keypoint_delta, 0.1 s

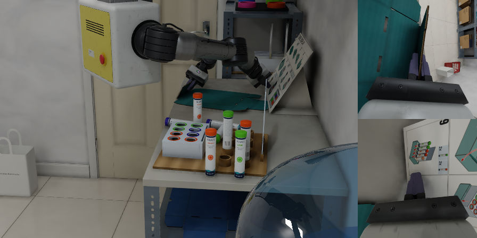R 402 621 2209, 60 65 47, 73 -69 2, 0. L 39 641 2206, -58 66 -48, -82 -43 38, 3. Base. Camera 1528, 0 34 94, 100 0 0

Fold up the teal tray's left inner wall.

R513505493500502498506495498 L493505497504502495497499500 B500500500
